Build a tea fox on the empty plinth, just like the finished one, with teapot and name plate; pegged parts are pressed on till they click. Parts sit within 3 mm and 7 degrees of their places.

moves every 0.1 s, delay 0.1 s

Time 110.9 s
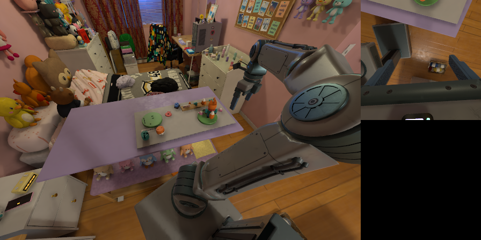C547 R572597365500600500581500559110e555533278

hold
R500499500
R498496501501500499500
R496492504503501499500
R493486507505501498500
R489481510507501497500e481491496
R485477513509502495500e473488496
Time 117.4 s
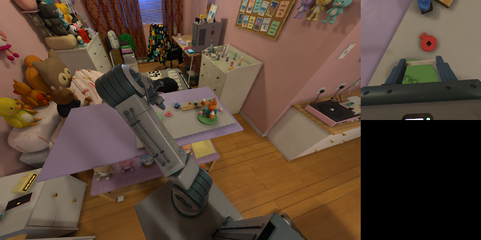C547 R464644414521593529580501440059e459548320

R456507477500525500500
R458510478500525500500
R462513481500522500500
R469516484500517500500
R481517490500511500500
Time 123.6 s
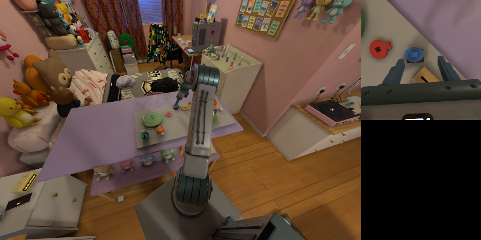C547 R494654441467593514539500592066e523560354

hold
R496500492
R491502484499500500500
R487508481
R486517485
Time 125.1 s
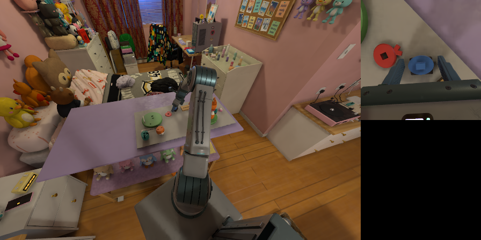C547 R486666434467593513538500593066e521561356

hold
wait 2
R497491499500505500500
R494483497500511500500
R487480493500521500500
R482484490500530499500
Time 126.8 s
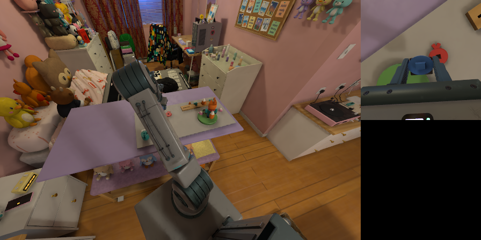C547 R463653419509593535596501474045e465548327

R478501482500541500500
R479502483500539500500
R480505484500535500500
R483507486500530500500
R488510490500521500500
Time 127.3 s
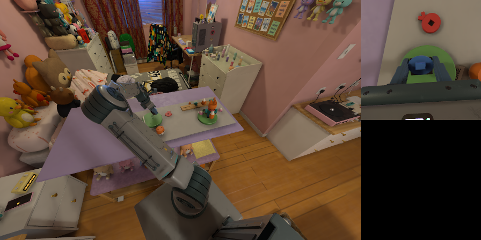C547 R451653410529593520556501417045e443562319

R493510495500513500500
R497507498500506500500
hold
hold
hold
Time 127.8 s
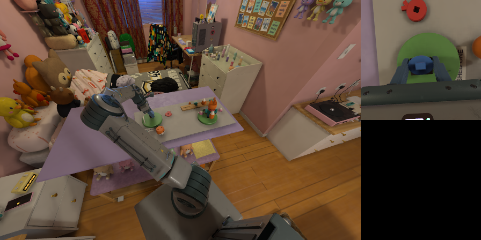C547 R447657407533593513536501407045e439568319

R500501500
R500504500
R500506500
R500506500
R500505500
R500505499
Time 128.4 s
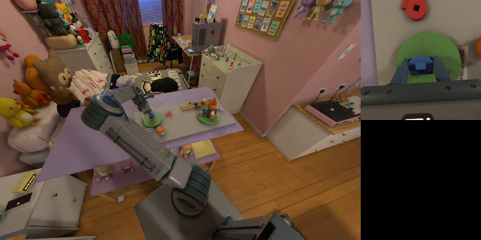C547 R447659407533593514537501407045e439569320

R500505500
R500506500
R500506501
R500508501
R500510501
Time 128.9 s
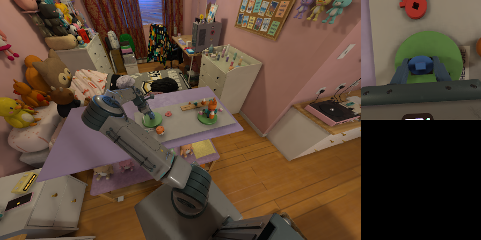C547 R447661407533593514536501407045e438570321

R500512501
R499512501
hold
hold
R500508501
R500504501500500501510
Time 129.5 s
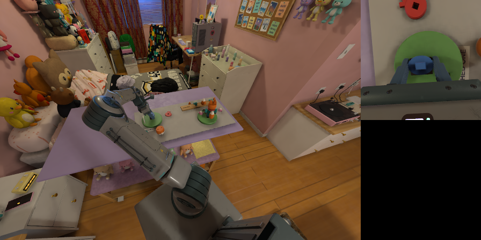C547 R447661408533593514536501407045e437571321

R500502500
R500499501
R500497500500500500500
hold
hold
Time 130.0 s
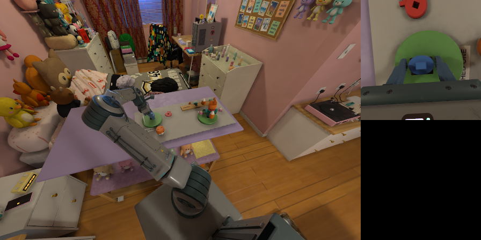C547 R447661407533594514536501407055e438570320

hold
hold
hold
R497489499
R496478497500499501500
R504469498502495506500
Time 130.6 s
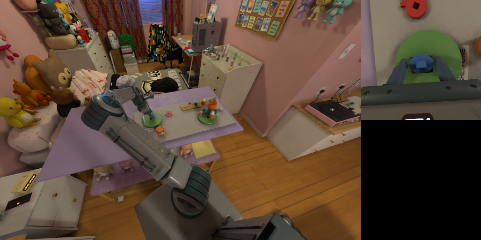C547 R447658407533594514537501407055e438570320

R517466500504490511500
R532468504506487514500
R540474508506485513500
R545479512507484510500
R547482515507485507500
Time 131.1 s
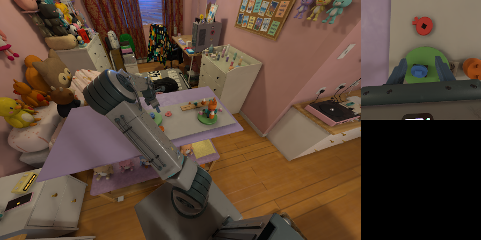C547 R460643409510596526553517417055e455548316

R548484517506485504500e543479509
R548487519505486501497
R548489520505486498500
R550490521505487497500
R551491522504487495500
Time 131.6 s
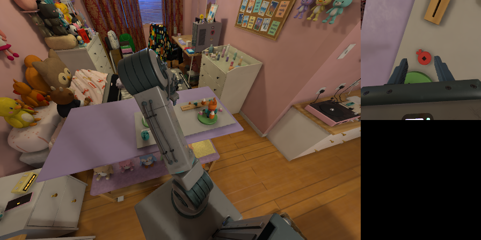C547 R483636418499593536570527434052e478538321

R550493523503488493497
R550495522502488492500
R551496521502488492500
R552497520501488491500
R552498520500488490500
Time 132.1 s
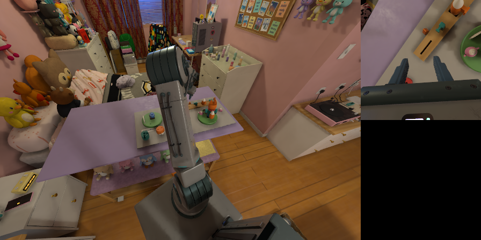C547 R512632431501591541588519455049e492538330

R552500518499488491500
R553501516499489491500
R554503512498488492500
R553505508497488493500
R554508503497488494500
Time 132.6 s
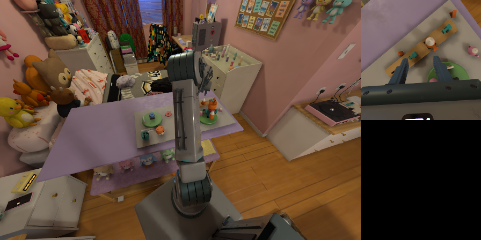C547 R540633439507592540597503476049e504544340

R553510498497488496500
R551513491498488498500
R549516485498488499500e534507503
R544521479498489500500
R539524476499490502500
